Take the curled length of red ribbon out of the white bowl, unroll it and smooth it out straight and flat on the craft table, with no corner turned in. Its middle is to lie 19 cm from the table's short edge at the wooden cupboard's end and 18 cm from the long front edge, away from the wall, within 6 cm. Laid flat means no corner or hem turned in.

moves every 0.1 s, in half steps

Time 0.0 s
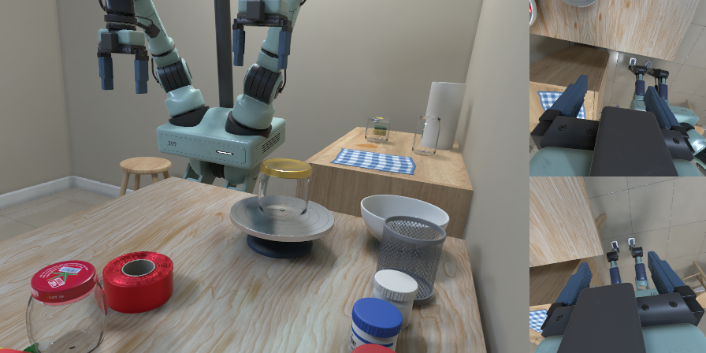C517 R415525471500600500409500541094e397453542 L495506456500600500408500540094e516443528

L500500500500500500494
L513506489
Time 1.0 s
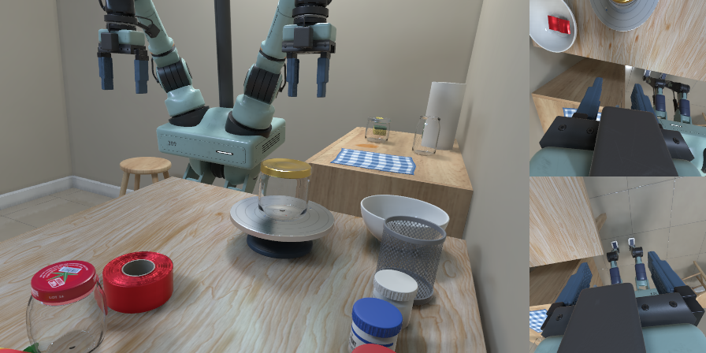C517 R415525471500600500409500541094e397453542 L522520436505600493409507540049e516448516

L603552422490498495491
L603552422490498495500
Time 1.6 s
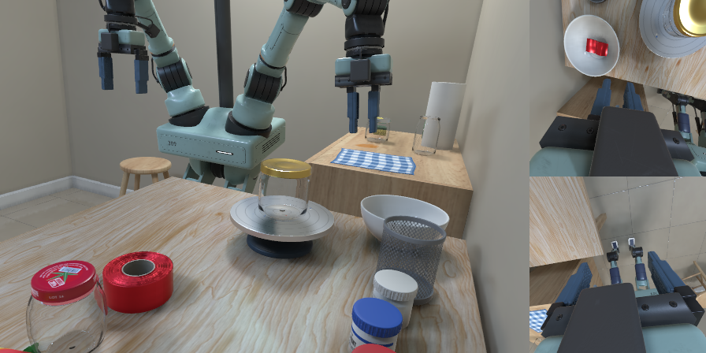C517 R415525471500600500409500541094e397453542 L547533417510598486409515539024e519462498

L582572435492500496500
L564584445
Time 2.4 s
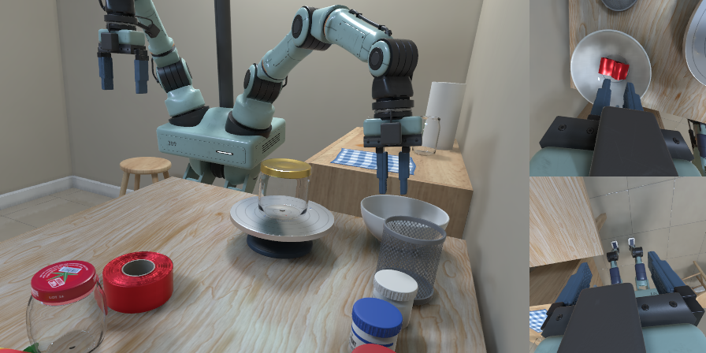C517 R415525471500600500409500541094e397453542 L559556406512598483409517538024e525482484

hold
hold
L500504500
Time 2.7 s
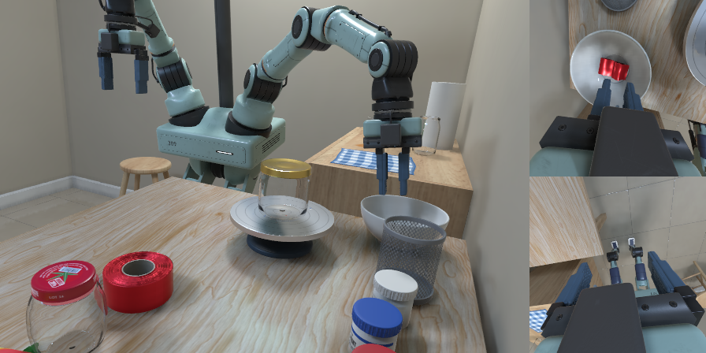C517 R415525471500600500409500541094e397453542 L559557406512598483409517538024e525483484

L502520499500502500500
L503542497502504499500
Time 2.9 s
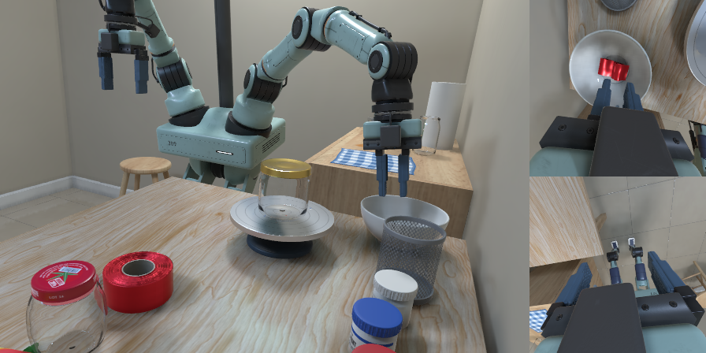C517 R415525471500600500409500541094e397453542 L559558406512598483409518539024e525483484

L504562494503504501500
L506570492503506501500
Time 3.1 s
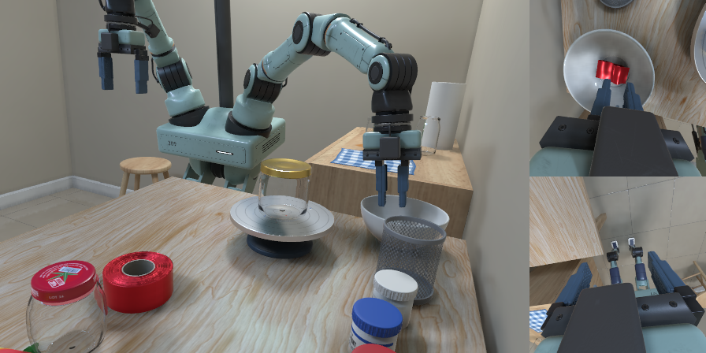C517 R415525471500600500409500541094e397453542 L560564406511598484410517540024e525486483

L506564494
L504554494
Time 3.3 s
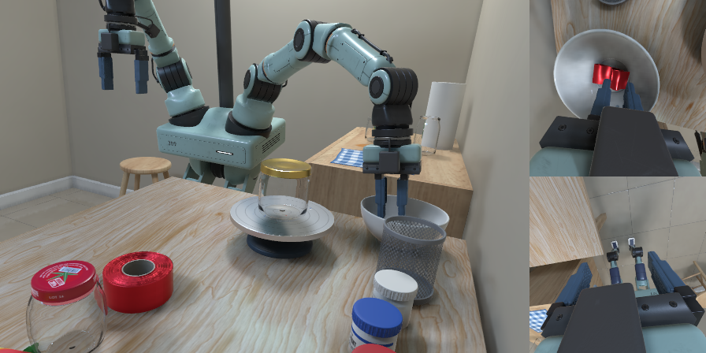C517 R415525471500600500409500541094e397453542 L560569405510598484411516542024e526490481

L504544494
L504538494
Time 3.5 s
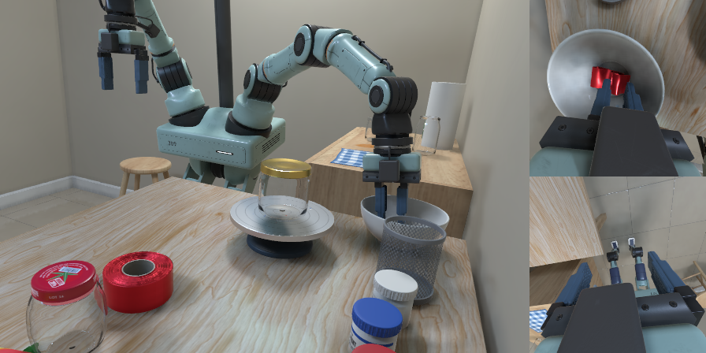C517 R415525471500600500409500541094e397453542 L561573405511598484411516542024e527492481

L503528495
hold
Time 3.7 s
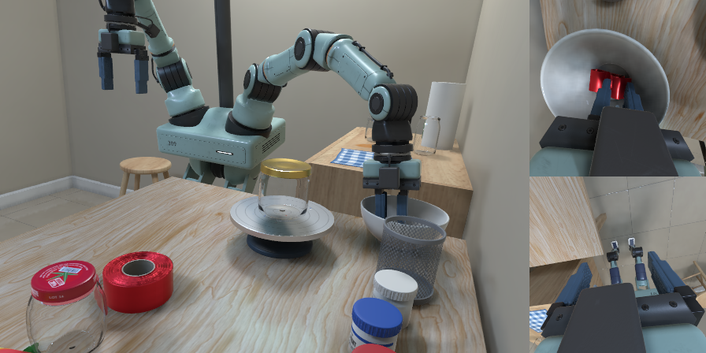C517 R415525471500600500409500541094e397453542 L561575404511598484411517542024e527494480

hold
hold
hold
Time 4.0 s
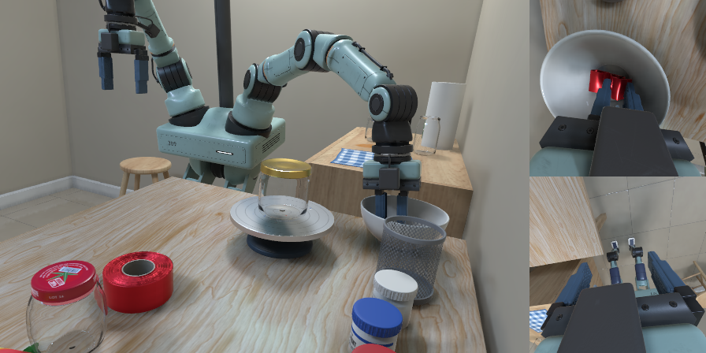C517 R415525471500600500409500541094e397453542 L561575404511598484411517542024e527495480

L500502500500500500476
hold
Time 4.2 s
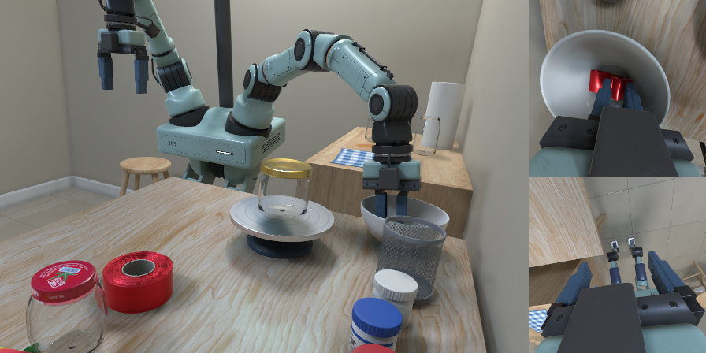C517 R415525471500600500409500541094e397453542 L561575404511598484411516542010e527495480

hold
hold
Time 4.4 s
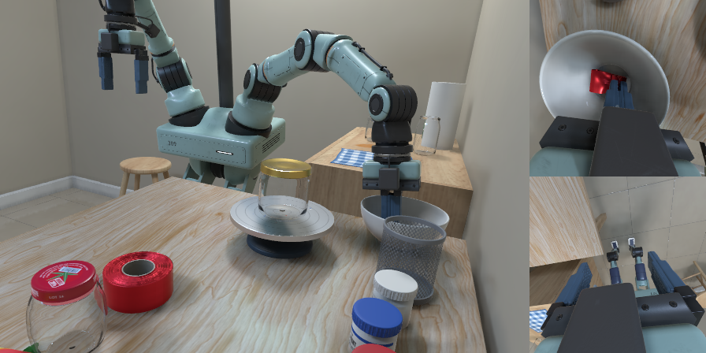C517 R415525471500600500409500541094e397453542 L561575404511598484411517542003e527495480

L499488503
L496464506
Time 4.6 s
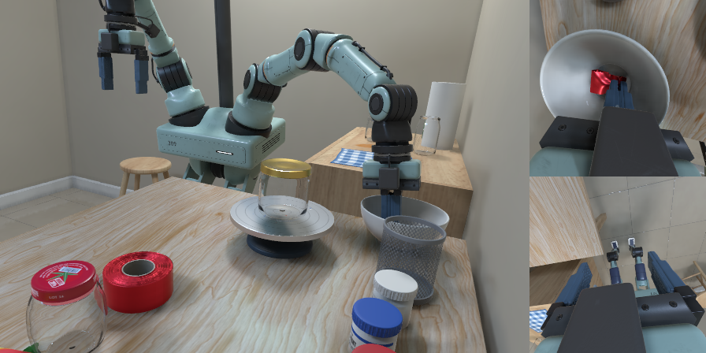C517 R415525471500600500409500541094e397453542 L561575405511598484411517542003e527495480

L493434511
L490408514
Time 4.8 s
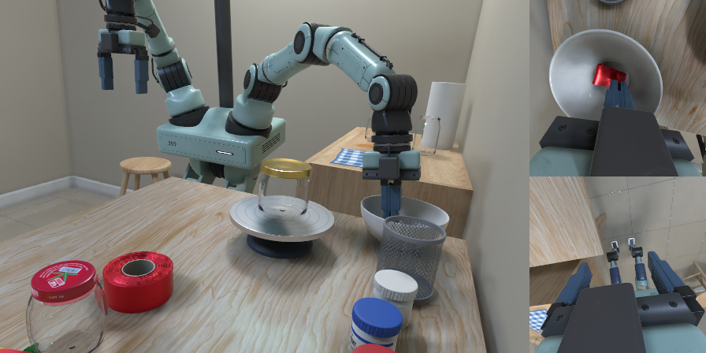C517 R415525471500600500409500541094e397453542 L560569405511598484411517542003e526491481

L489390516501506497500
L487378517500516494500
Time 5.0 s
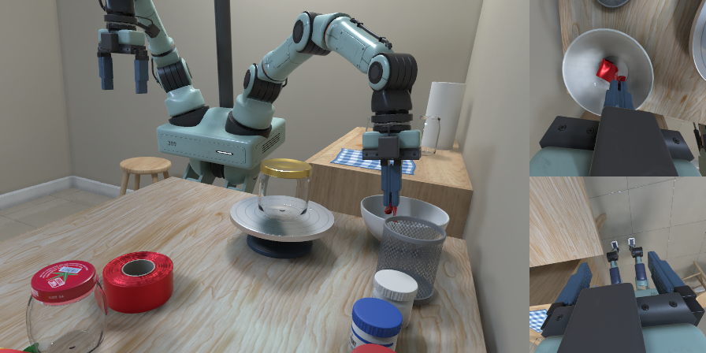C517 R415525471500600500409500541094e397453542 L559559407511598483411517543003e525485483

L484370516497526492500
L482366514495530491500
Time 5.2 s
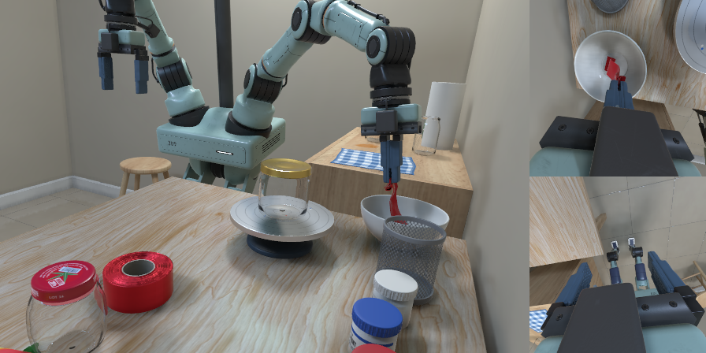C517 R415525471500600500409500541094e397453542 L558549408512598482416520550003e524478486

L482366514495532491500
L479364513495532491500
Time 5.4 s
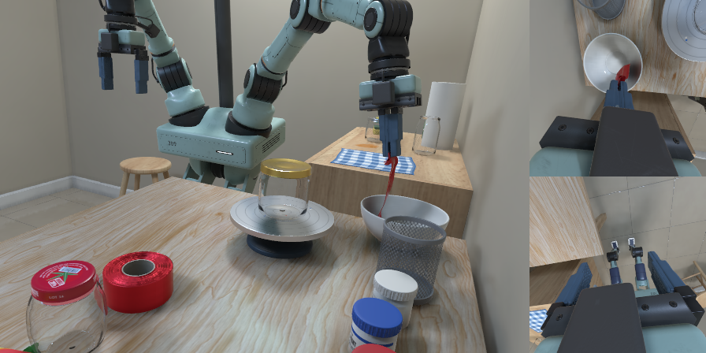C517 R415525471500600500409500541094e397453542 L556537409513597479421523557003e523472490

L481366513497532491500
L481366513497532491500
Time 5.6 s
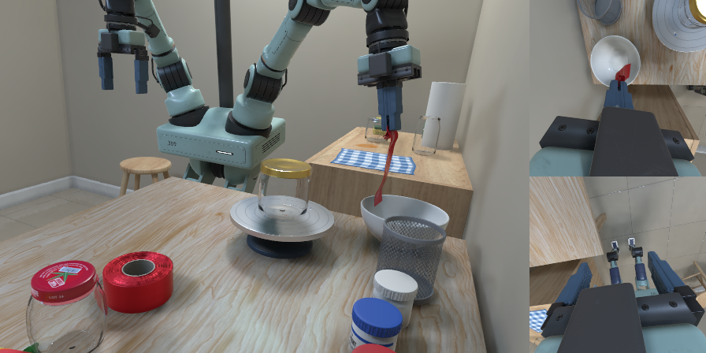C517 R415525471500600500409500541094e397453542 L555526410514596476427526564003e522467494

L483378512497530491500
L485396511497524492500
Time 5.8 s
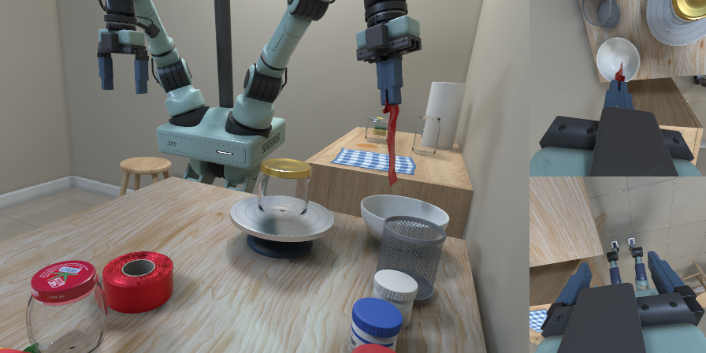C517 R415525471500600500409500541094e397453542 L553515411514596474434528569003e521464497

L490426508498518494500
L493458504
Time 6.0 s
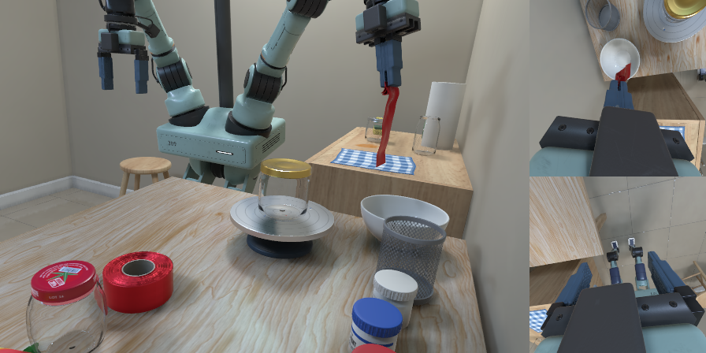C517 R415525471500600500409500541094e397453542 L552509412514595473438530572003e521462498

hold
L500498500
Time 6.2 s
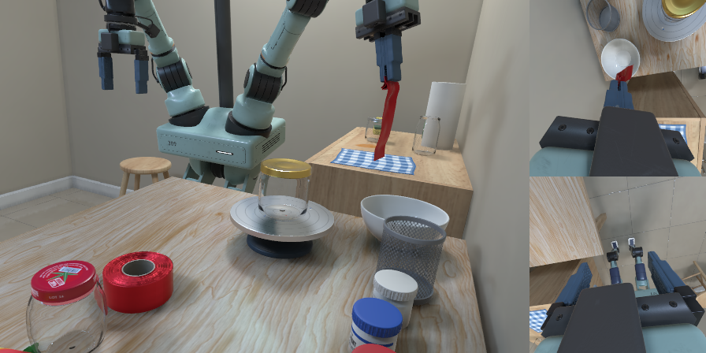C517 R415525471500600500409500541094e397453542 L552508412514595473439530573003e520462499

hold
hold
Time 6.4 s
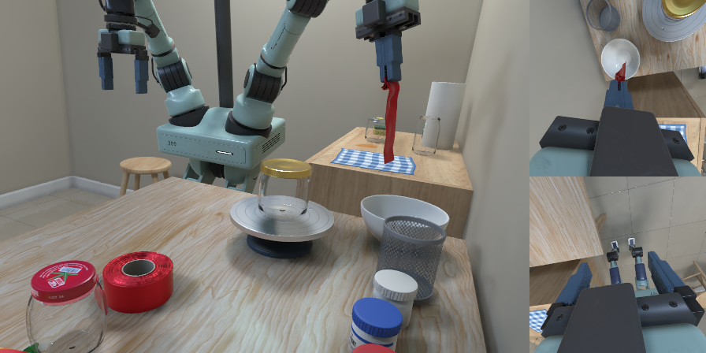C517 R415525471500600500409500541094e397453542 L552508412514595473439530573003e520462499

hold
hold
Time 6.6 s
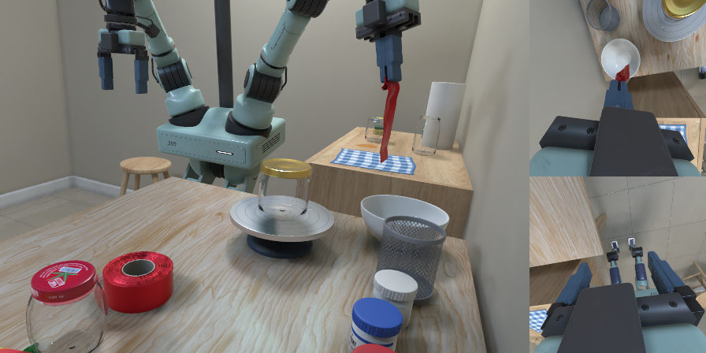C517 R415525471500600500409500541094e397453542 L552508412514595473439530573003e520462499

hold
hold
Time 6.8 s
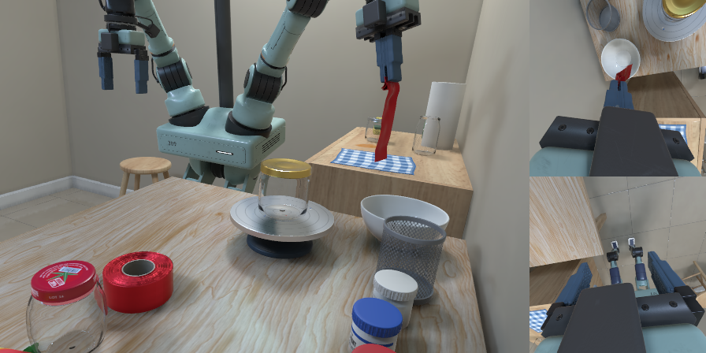C517 R415525471500600500409500541094e397453542 L552508412514595473439530573003e520462499

hold
hold
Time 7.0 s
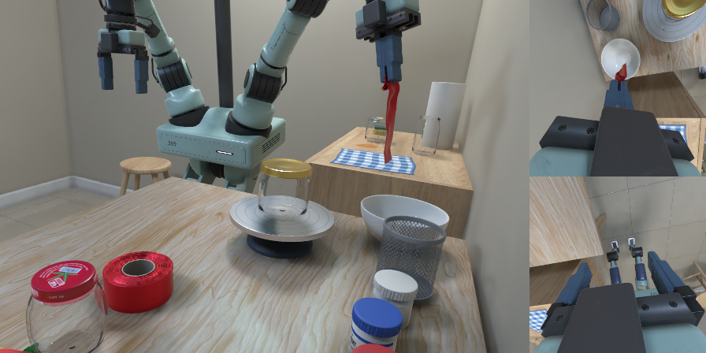C517 R415525471500600500409500541094e397453542 L552508412514595473439530573003e520462499

hold
hold
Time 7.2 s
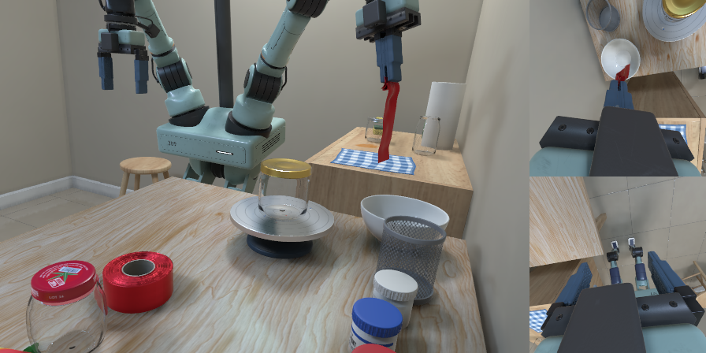C517 R415525471500600500409500541094e397453542 L552508412514595473439530573003e520462499

hold
hold
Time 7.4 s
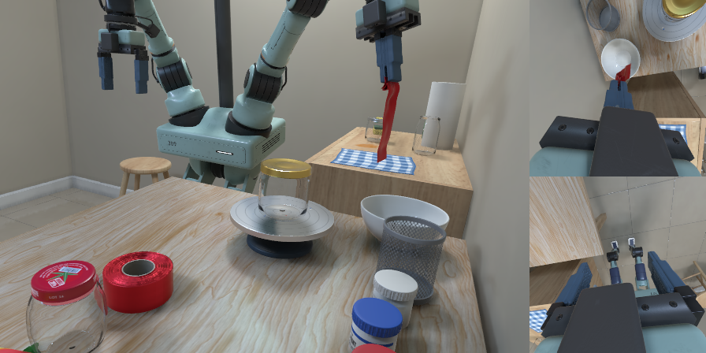C517 R415525471500600500409500541094e397453542 L552508412514595473439530573003e520462499

hold
hold
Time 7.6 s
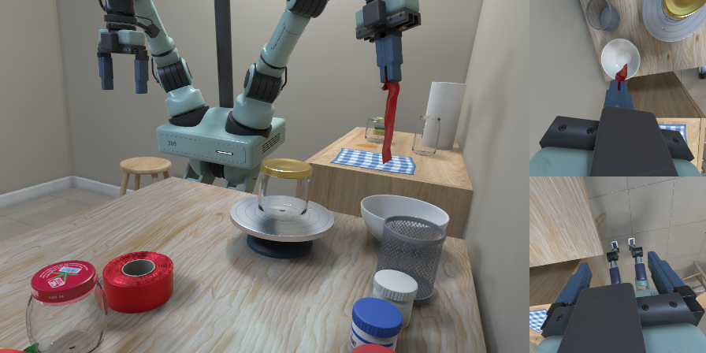C517 R415525471500600500409500541094e397453542 L552508412514595473439530573003e520462499

hold
hold
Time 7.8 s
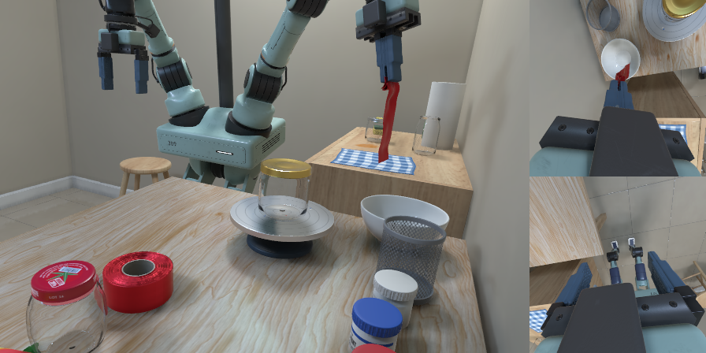C517 R415525471500600500409500541094e397453542 L552508412514595473439530573003e520462499

hold
hold
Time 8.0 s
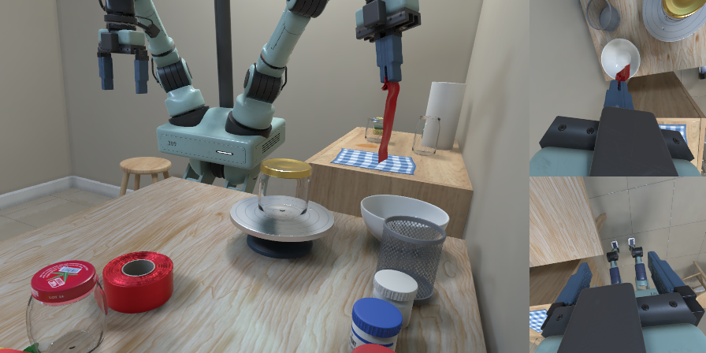C517 R415525471500600500409500541094e397453542 L552508412514595473439530573003e520462499

hold
hold
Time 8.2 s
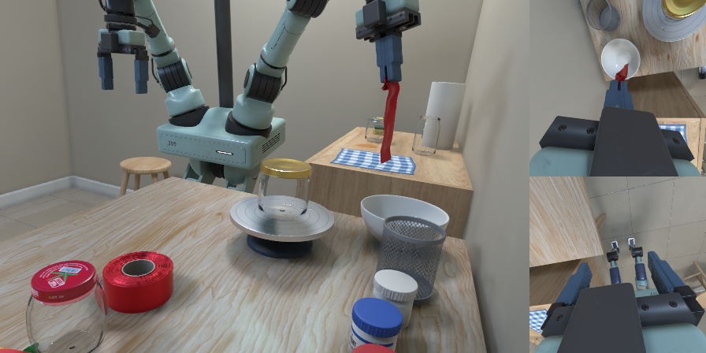C517 R415525471500600500409500541094e397453542 L552508412514595473439530573003e520462499

hold
hold
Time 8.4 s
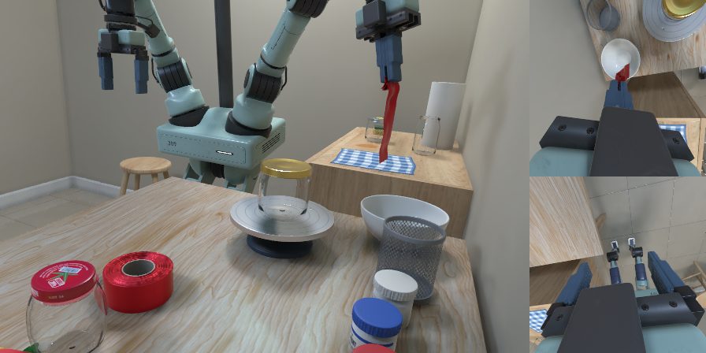C517 R415525471500600500409500541094e397453542 L552508412514595473439530573003e520462499

hold
hold
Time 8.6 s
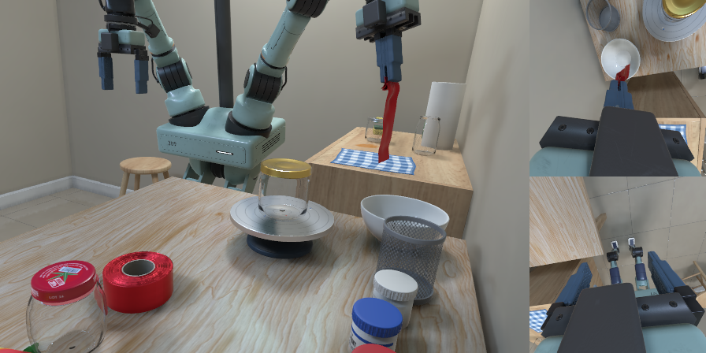C517 R415525471500600500409500541094e397453542 L552508412514595473439530573003e520462499

hold
hold
